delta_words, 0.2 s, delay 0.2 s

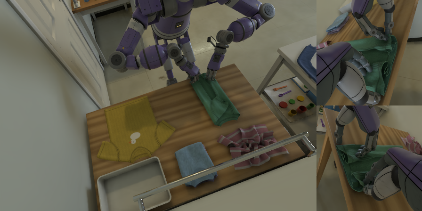R 105 837 654, 0 100 0, 89 0 -45, 0, tips 15 43 123, 22 55 125, 4 54 125, -12 51 122. L 218 855 688, -3 100 -5, 45 5 89, 46, tips 15 -16 124, 21 -77 125, 4 -77 125, -13 -78 122. Base. Camera 872, -10 86 50, 99 11 0

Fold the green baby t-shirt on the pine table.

R right 0t503515494i499489496m501496498r500500500 L right 1 down 4 tipaway 0 close 9t501491499i500504500m500502500r500505500 B500500500
